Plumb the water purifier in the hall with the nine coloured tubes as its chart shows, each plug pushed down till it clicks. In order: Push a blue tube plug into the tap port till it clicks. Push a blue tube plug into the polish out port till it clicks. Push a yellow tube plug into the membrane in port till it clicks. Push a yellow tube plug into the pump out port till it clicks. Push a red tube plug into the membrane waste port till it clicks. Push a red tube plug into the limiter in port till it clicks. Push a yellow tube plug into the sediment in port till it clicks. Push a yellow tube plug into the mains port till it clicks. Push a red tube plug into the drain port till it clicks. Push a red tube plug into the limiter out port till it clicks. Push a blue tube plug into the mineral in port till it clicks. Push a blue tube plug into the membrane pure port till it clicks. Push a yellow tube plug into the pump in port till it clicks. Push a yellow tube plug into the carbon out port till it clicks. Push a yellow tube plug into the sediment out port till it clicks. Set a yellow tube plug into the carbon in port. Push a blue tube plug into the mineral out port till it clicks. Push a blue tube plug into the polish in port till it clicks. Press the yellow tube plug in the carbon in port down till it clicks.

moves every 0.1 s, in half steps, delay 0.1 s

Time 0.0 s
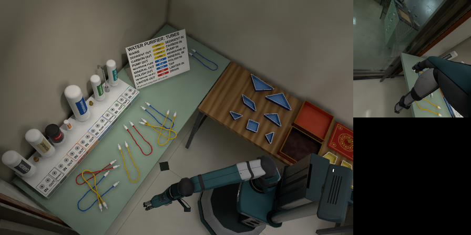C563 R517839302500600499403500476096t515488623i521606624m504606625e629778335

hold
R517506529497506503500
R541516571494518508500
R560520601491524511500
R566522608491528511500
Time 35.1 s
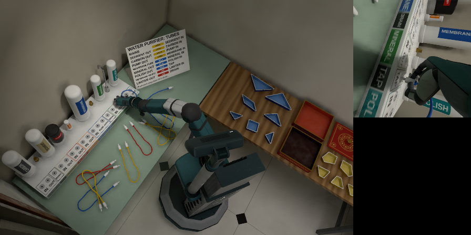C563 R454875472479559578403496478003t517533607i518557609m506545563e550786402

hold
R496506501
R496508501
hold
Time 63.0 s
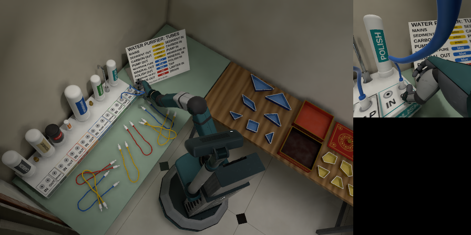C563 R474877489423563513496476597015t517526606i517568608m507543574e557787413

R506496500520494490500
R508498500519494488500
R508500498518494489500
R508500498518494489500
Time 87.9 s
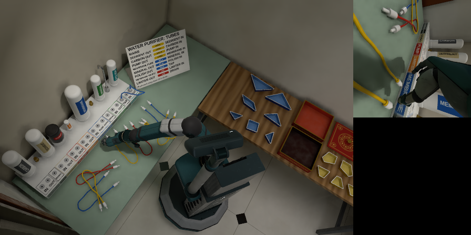C563 R442882404464574557416502445050t515503625i515591625m506544574e549782381

hold
hold
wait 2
Rt501505496i500492490
Rt501511488i501488482
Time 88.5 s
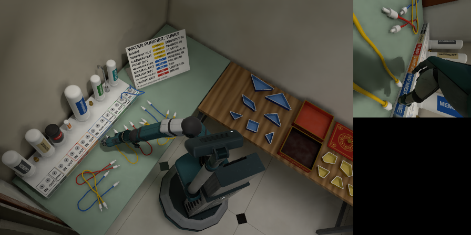C563 R443882403463573558416501445049t515503625i515590625m506544574e549782381

Rt501512483i501489484
Rt500509485i501491491
Rt500509492i501490498
Rt500509497i500495500
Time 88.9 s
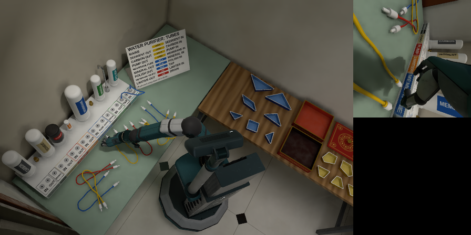C563 R443882403463573558416501445027t517517608i516574608m506544574e549781381

R501500502t500505499i500495500
Ri500497500
R499502502
R499504502t500501500i500499500
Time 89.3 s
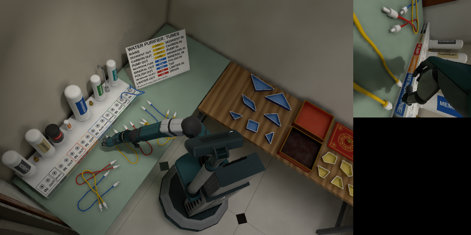C563 R443882404463573558416501445018t516523606i517568608m506544574e549782381

R499506502t500499500i500499500
R501510502t501503499i501496498m500500499
R499512504500502500500t500501500i500499500m500499500
R498514507t501504499i501497499m500500498
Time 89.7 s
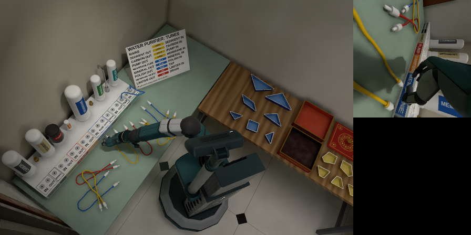C563 R442884404464573558416501445015t517525606i518565607m506544573e547782382

R496514507t500501501i499502501m500500501
R498516507
R498516507
R498514507500502500500i500501500
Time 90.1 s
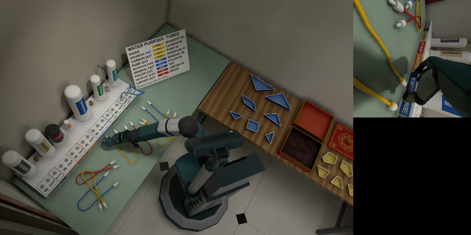C563 R442887406464573558416502446014t517526606i517567608m506544574e546784382

R497514505
R497514505
R495514505
R495514505
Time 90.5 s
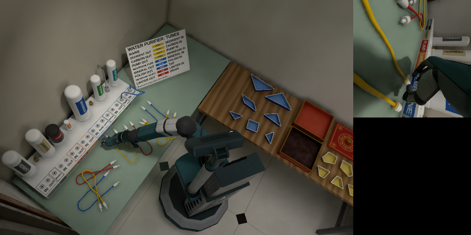C563 R441890407465573558415502447014t517526607i517567607m506544574e543785383

R497514503
R497514503
R497514503
R497512505500502500500
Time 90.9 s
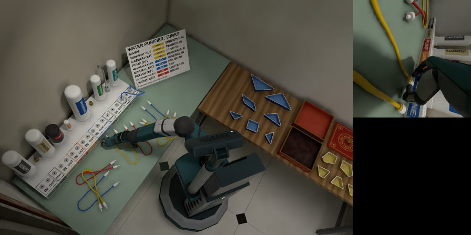C563 R440894408465573559415502447015t517526607i517567607m506544574e541788384

hold
R500502500
R500502500500500500500
hold
Rt501505500i500496501
hold
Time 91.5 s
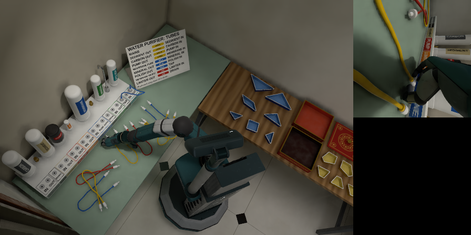C563 R440895408465573559415501447014t517526607i517567607m506544574e540788384

Ri501495501
Ri501495500
Rt500502500i501494500
Ri501494500
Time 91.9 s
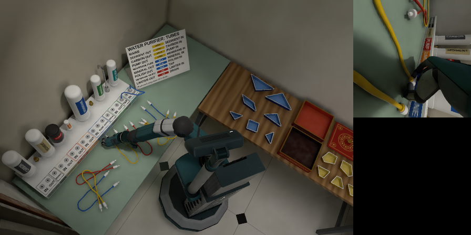C563 R440894408465573558415501447007t518531607i518562608m506544574e540788384

Ri500497500
Rt501504497i501495497m500500499
Rt501511494i502490493m500500497
Rt502515491i503485490
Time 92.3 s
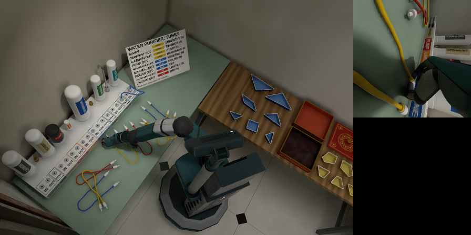C563 R440894408465573558415501447004t518533606i518559608m506544574e540788384

Rt501513493m500500497
Rt501515493i503484491m500500497
Rm500500497
Rm500500497
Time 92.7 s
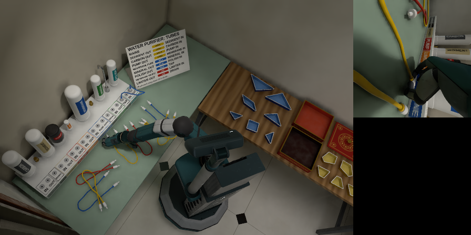C563 R440894408465573558415501447003t518534605i519559608m506544570e540788384

Rm500500497
hold
Rt501515492m500500497
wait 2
Rm499499506
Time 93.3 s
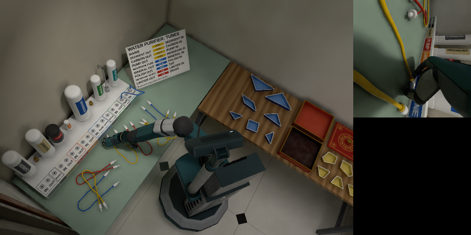C563 R440894408465573558415501447003t518534606i518559608m506544565e540788384

Rm499499506
Rm499499505
Ri504483490m500498504
Rm500498504
Rm500498504
Rm500498504
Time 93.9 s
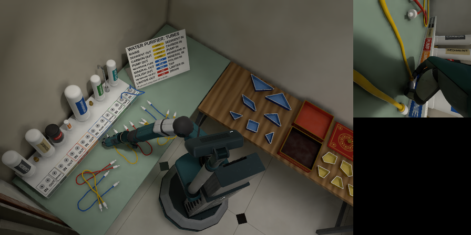C563 R440894408465573558415501447001t518534606i518559608m506540573e540788384

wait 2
Rm500498504
Rm500498504
Rm500498504
Rm500499505
Rm500499505
Rm500499505
hold
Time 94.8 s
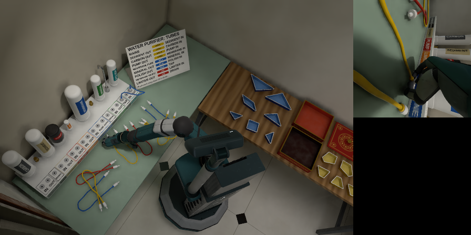C563 R440894408465573558415501447000t518534606i518559608m506535583e540788384

hold
hold
Rm500499505
hold
Rm500499505
hold
hold
Rm499501501
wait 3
R501496502
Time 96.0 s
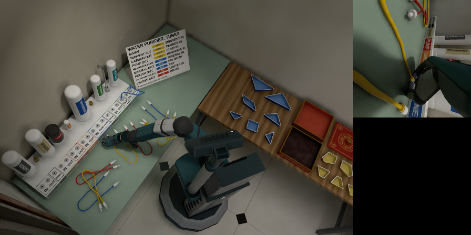C563 R440894408465573558415501447000t518534606i518559608m505533591e540788384

R501490502501500502500
R501478502501500512500
R504468499505500526500
R506458498507500533500
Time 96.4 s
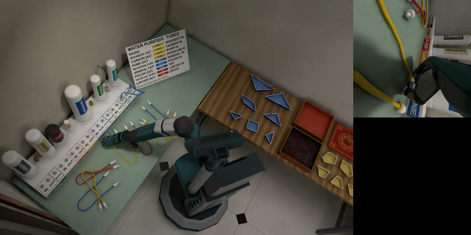C563 R440891408461570559415497447000t518534606i518559609m505533591e542786384

R508454498507500538500m501501501
R510446497508500541500
R513440494510498543500m501501501
R515434494513498546500
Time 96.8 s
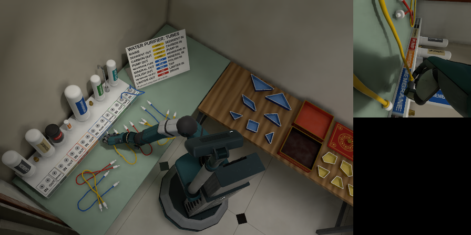C563 R441880408443553562419476446000t518534606i518559608m506533591e545784383

R515428494514498548500
R515422494517498551500
R515414494520500555500
R511402495522500554500
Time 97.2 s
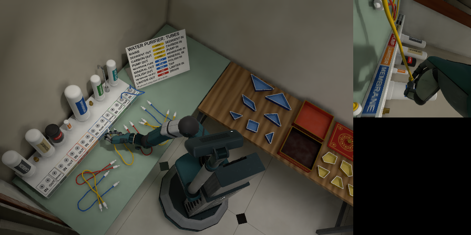C563 R443865406430528565430458442000t518534606i518558608m506534591e546784382

R507390496524502549500
R502380499527506544500
R500372500528508540500
R498364501526510534500
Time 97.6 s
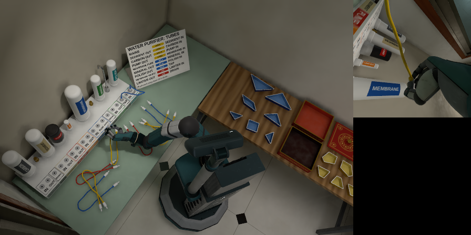C563 R445841405427491568446447435000t518534606i518558608m506534591e547783382

R498368501520510527500
R500412500511506518500
R499468498504502507500
Rm499500500
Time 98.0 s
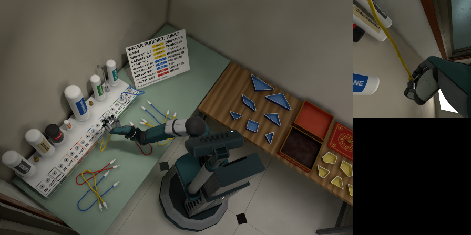C563 R445815406436467569452447430000t518534606i518558608m506534592e554779381

Rm498499499
hold
Rm498499499
R500494500m500500501
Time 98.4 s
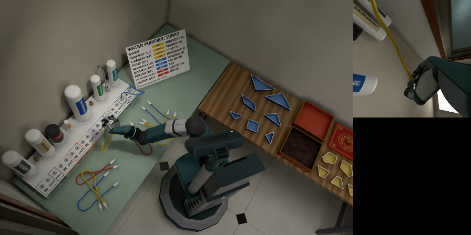C563 R445815405436466569452447430000t518533606i518558608m505533591e553779380

R502444499500500506500m501501501
R504384499499498513500
R509354495498496513500
R512350490497496511500
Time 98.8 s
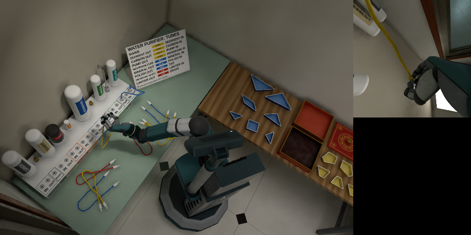C563 R445803405437464569455445430000t518533606i518558608m505533591e559776380

R521354473499494511500
R535368455500490508500
R555426430497484505500
R569496416494478502500
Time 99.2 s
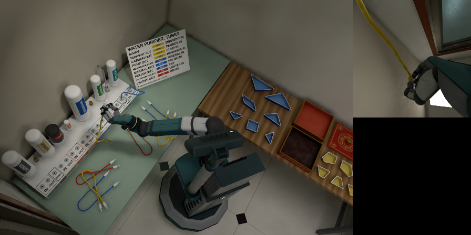C563 R449772400437460566463441428000t518533606i518558608m506533591e576771376

R552564429484472501500
R525606457473468499500
R501614483464466498500
R493598498460466497500
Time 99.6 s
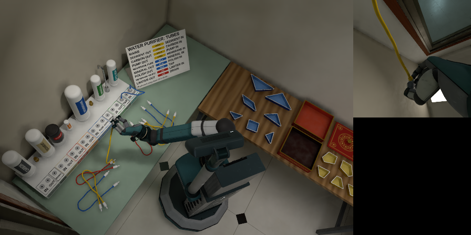C563 R459781386425466557477432430000t518533606i518558608m506533591e583769374

R483578513457468496500
R468564526453468495500
R459554532451470495500
R458548535450472493500
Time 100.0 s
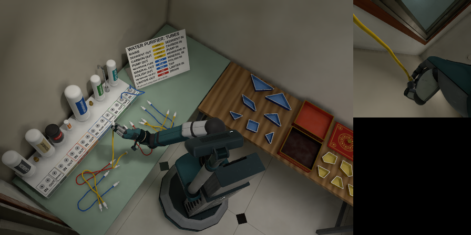C563 R455799387412485545490413451000t518533606i518558608m506533591e572771376

R463546531450472492500
R470546527450472492500
R479548523451474489500
R483546520451476487500
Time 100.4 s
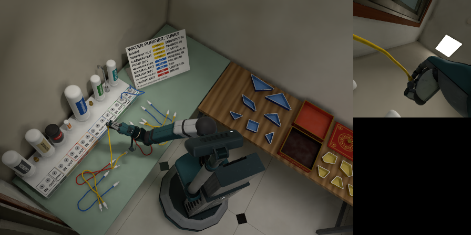C563 R447810393404503527492402484000t518533606i518558608m506533591e563774378

R486544516449478483500
R486544516448480479500
R488544516448484478500
R487544514448486478500
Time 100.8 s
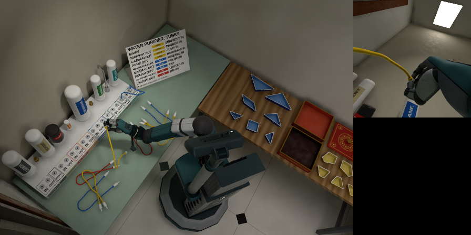C563 R443821396402521506481404519000t518533606i518558608m506533591e561775380

R487544514447488476500
R487548514447492474500
R487552514448496471500
R487556514449498469500
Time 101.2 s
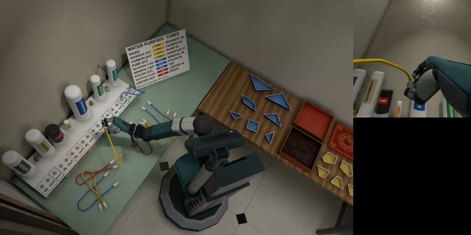C563 R440832397407535486463423551000t518533606i518558608m506533591e562775380

R487558514450502464500
R489560512452504462500
R487562512454508461500
R485566513457510460500m500501501
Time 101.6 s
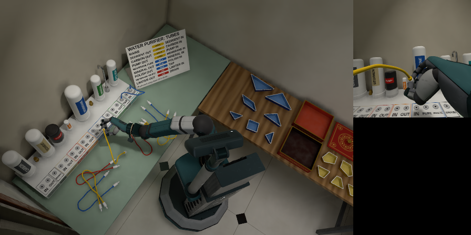C563 R438845399418549470448458574000t518533606i518558608m506533591e561775381

R474572520463512465500m500501502
R461574530469514473500m500502503
R440570544478512481500
R424560553489510491500
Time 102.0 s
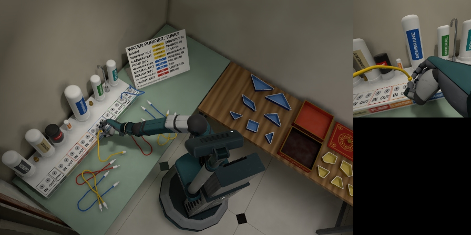C563 R432860402428558461449494586000t518533606i518558608m506533591e553779383

R429552550495508497500
R445544541
R470526527
hold
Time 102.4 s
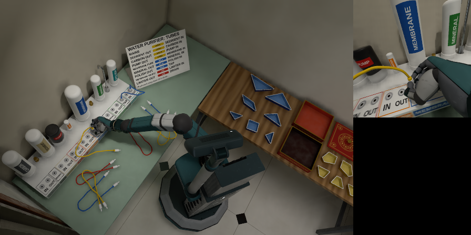C563 R418872411429559462454502589000t518534606i518558609m506534591e538790389

hold
R501498502500500500500
hold
hold
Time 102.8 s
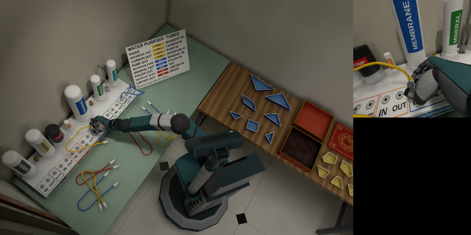C563 R416873413428559462454501589000t518534606i518558609m506534591e537792389

hold
hold
hold
hold
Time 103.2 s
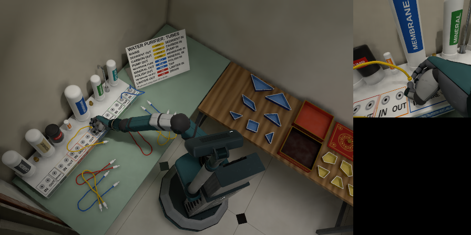C563 R416874413428559462454501589000t518533607i518558609m506534591e537792390

R499508498
R499516496502498501500
R497516497
R496510501500500500500
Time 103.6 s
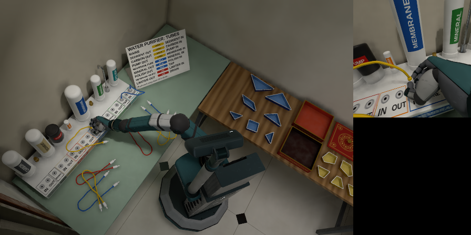C563 R416875413428559462454501589000t518533607i518558609m506534592e536793390

R497508503
R499508502
R500510500
R502514499500500500500
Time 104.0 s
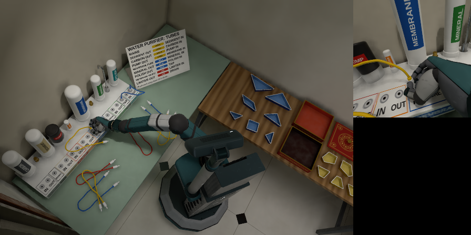C563 R415876413428559462454500589000t519533607i518558609m506534592e535794390

R508514500502498501500
R512516499505498503500
R510514499504498501500
Rm500499499
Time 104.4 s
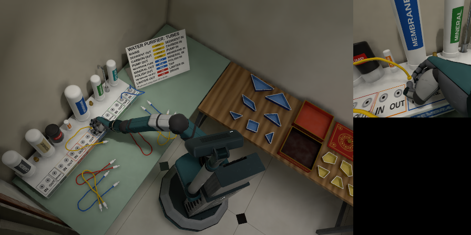C563 R416877413427558463453497588000t520533606i518558608m506534592e535794390

Rm500498497
Rm500498496
Rm500499498
Rm500500501
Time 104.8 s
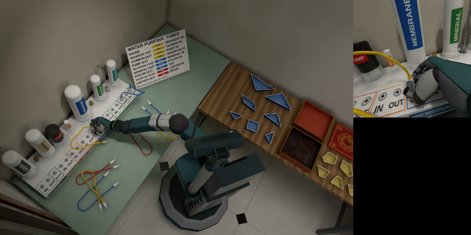C563 R417877413428559464453496588000t521534606i518558608m506533590e535794390

Rm500501502
hold
hold
R502506499
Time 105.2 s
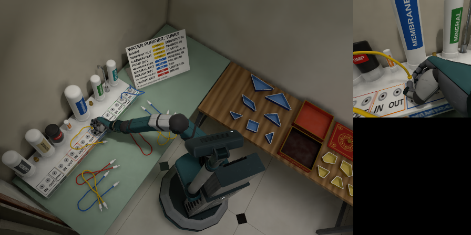C563 R417877413428559464453497588000t521534606i518558608m506533591e535794390

R502500499
R500494500
R499490498
R500490500
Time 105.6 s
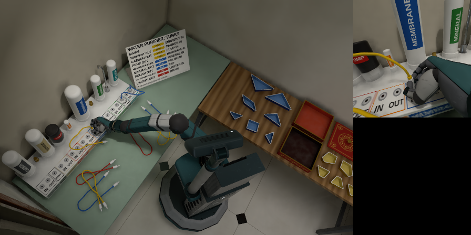C563 R417877413428559463453497588000t520534606i518558608m506533591e536793390

hold
R500498500
hold
hold
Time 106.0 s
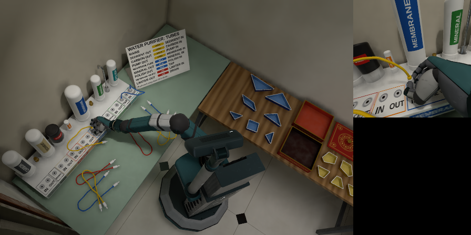C563 R417876413428559463453497588000t519534606i518558608m506533591e536793390

hold
hold
hold
R498502499
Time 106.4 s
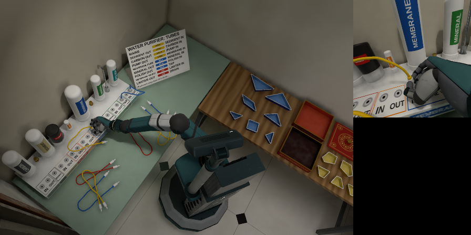C563 R417876413428559463453497588000t519534606i518558608m506533591e536793390

R493504498
R493502498
hold
hold
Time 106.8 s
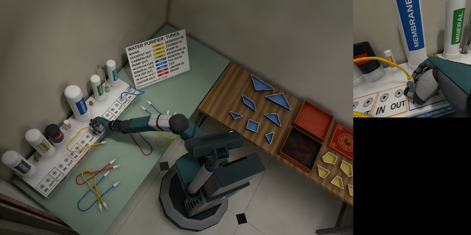C563 R416876413428559463453497588000t519533606i518558608m506533591e535793390

hold
hold
hold
hold
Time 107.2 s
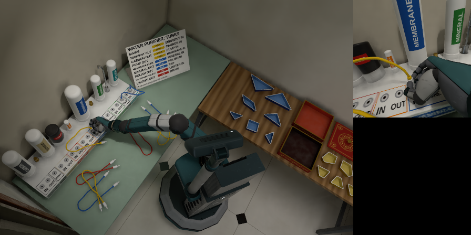C563 R416876413428559463453497588000t519533606i518558609m506533591e535793390

R500502500
R501504502
R501506502
R500506500
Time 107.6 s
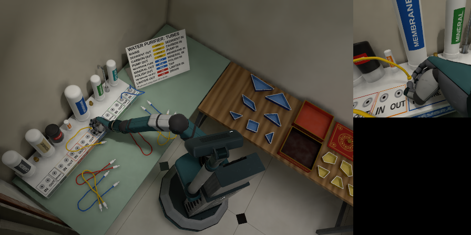C563 R416877413428559463453497588000t519533606i518558609m506533591e535794390

R502506499
R502504499
R502506499
R502506499
